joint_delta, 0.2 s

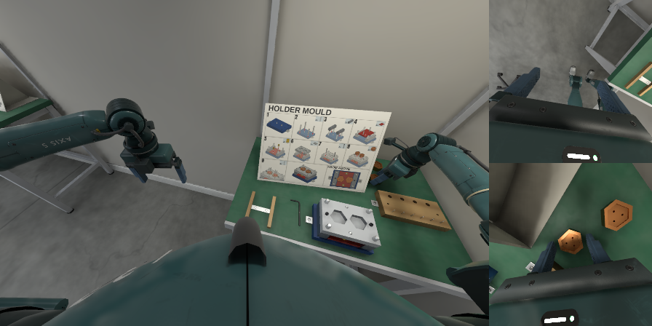R joints 43 53 -34 50 71 -77 -57, 512 -532 27, 16 14 -98, 65 -76 0, 58. L joints 80 60 -85 117 -96 89 -123, 400 248 161, 0 0 -100, 0 -100 0, 110. Torso joints 428. Base. Camera 108 1 555, 67 1 -74, 1 -100 0

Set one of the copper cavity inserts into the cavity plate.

R499501499504498501503460 B500500500
